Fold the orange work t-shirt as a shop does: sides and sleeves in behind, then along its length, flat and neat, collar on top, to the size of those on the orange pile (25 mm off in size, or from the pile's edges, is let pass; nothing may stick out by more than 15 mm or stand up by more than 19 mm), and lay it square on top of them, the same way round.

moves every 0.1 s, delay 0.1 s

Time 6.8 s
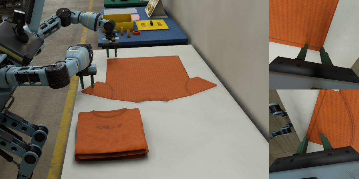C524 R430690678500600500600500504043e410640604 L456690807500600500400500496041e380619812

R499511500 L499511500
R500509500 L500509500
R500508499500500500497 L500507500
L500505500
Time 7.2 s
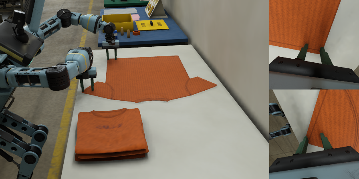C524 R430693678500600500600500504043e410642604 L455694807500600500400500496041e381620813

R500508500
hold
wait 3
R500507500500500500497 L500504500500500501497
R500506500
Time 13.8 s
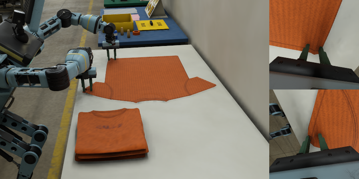C524 R429693678500600501600500504029e410642604 L455694807500600501400500496029e381620812

L500503501499500500497
hold
hold
R501503500499500500496 L500503500500500501497
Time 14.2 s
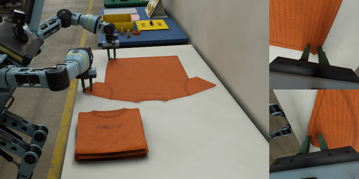C524 R430693678500600501600500504029e410642604 L455694807501600500400500496027e381620813

hold
hold
hold
hold
hold
hold
hold
hold
hold
L500503501500500500500
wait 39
R500504500500500500496 L500503500500500501497
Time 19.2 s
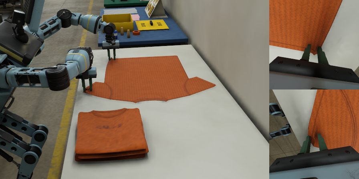C524 R430693678500600500600500504025e410642604 L455694807500600500400500496024e381620813

hold
R501503500500500500497
hold
L500503501500500500500
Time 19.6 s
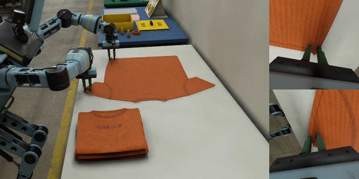C524 R430693678500600500600500504018e410642604 L455694807500600500400500496021e381620812

R500504500500500500497 L500503501500500500496
hold
L501503500500500501497
R501504500
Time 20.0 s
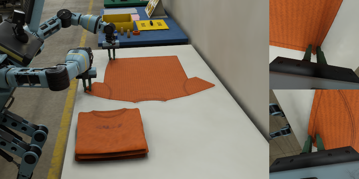C524 R430693678500600501600500504015e410642604 L455694807500600500400500496014e381620812

hold
L500503500500500500500
R500504500499500500497 L500503500500500500497
L500503501500500500508
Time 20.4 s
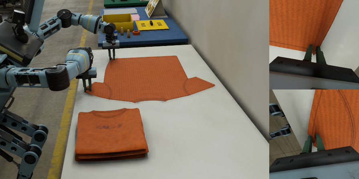C524 R430693678500600500600500504015e410642604 L456694807500600500400500496012e381621812

R501504500
R501504500500500500497
hold
hold
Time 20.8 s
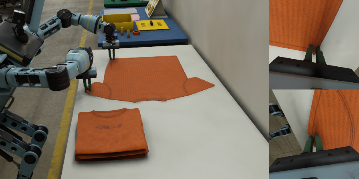C524 R430693678500600500600500504010e410642604 L456694807501600500400501496013e381620812

R500504500500500500497 L500503500500500501497
hold
R501504499500500501503 L501503501500500500497
hold
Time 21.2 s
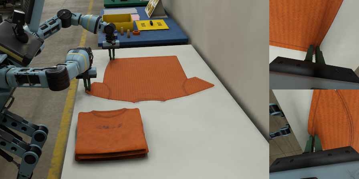C524 R430693678500600500600500504006e410642604 L456694807500600500400500496006e381620812

R500504500499500500497
hold
hold
R501504500500500501503
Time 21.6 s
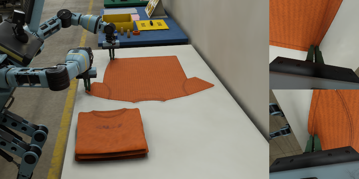C524 R430693678500600500600500504004e410642604 L456694807501600500400501496006e381621812

R501504500500500501495
R501504500500500500500
Re500497501
hold
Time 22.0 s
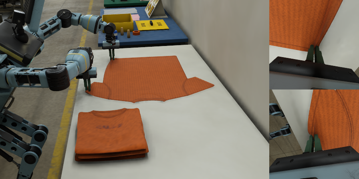C524 R430693678500600500600500504005e410642604 L456694807501600500400501496006e381621812

hold
hold
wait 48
R499500499 L498500500
R497496499 L496498500
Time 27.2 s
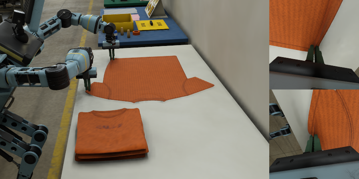C524 R430693678500600500600500504003e410641604 L456694807501600500400501496006e381621812

R495493500 L494496500
R493491500 L493494500
R492491499 L492493500
R492492499 L491495499
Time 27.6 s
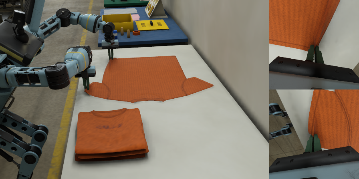C524 R428691678500600500600500504003e409640603 L454693807501600500400501496005e379619814

R491492500 L490497499
R490492500 L488498499
R488493499 L487498500
R487493499 L486497500
